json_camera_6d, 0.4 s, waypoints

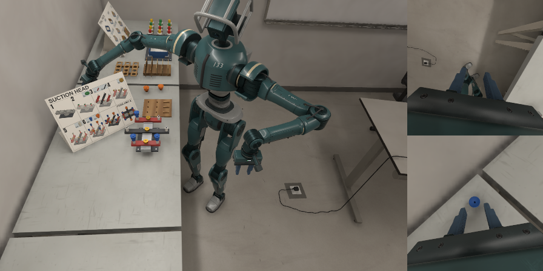R -761 -332 1707, -57 36 73, 45 -61 65, 40. L 172 158 1155, -8 70 71, -99 0 -12, 40. Base. Camera 1970, 7 -69 -72
{"right": {"position": [-0.761, -0.332, 1.707], "rotation": [-0.687, -0.701, -0.192, 0.445, -0.615, 0.651], "gripper": 0.040}, "left": {"position": [0.172, 0.158, 1.155], "rotation": [0.082, 0.719, -0.690, -0.993, 0.003, -0.115], "gripper": 0.040}, "base": [0.000, 0.000, 0.000]}

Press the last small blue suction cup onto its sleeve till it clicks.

{"right": {"position": [-0.786, -0.314, 1.740], "rotation": [-0.687, -0.700, -0.196, 0.436, -0.613, 0.659], "gripper": 0.040}, "left": {"position": [0.172, 0.158, 1.154], "rotation": [0.082, 0.719, -0.690, -0.993, 0.003, -0.115], "gripper": 0.040}, "base": [0.000, 0.000, 0.000]}
